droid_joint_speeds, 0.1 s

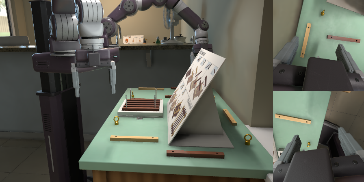R joints 41 16 22 116 1 26 13, 304 -398 174, 1 0 -100, -82 -57 -1, 94. L joints 18 49 15 68 29 52 -108, 568 264 152, 12 -36 -92, -94 -33 1, 94. Torso joints 785. Base. Camera 647 -975 338, -34 91 -25, 94 34 -2

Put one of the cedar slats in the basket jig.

[0.00, 0.00, 0.00, 0.00, 0.00, 0.00, 0.00, 0.00, -0.11, 0.30, -0.17, -0.29, -0.74, 0.09, 0.56, 0.43, 0.000, 0.000, 0.000, 0.00]
